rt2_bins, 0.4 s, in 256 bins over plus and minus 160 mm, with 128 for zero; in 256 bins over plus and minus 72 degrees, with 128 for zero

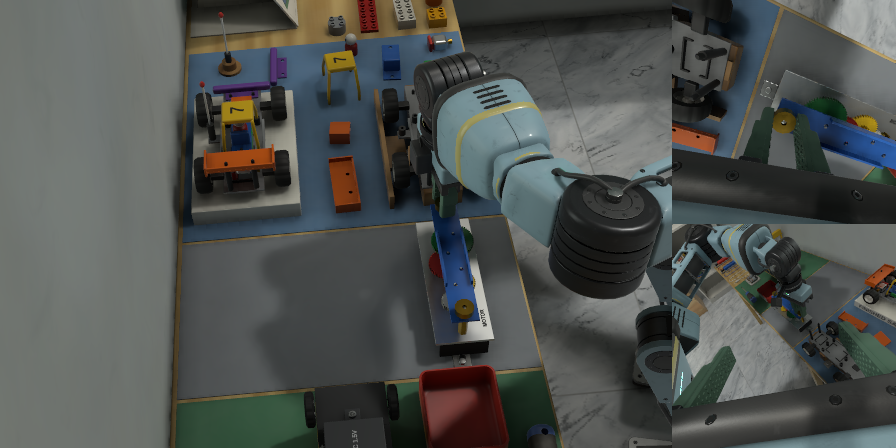R 409 -38 1156, 15 87 -48, 97 -22 -10, 110. L 486 257 873, 0 0 -100, -44 90 0, 22. Base. Camera 373 1171 1887, 18 -63 -75, -97 -23 -5

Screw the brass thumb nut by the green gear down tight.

0 128 128 128 128 128 128 0 128 128 128 128 128 128 152 128 128 128
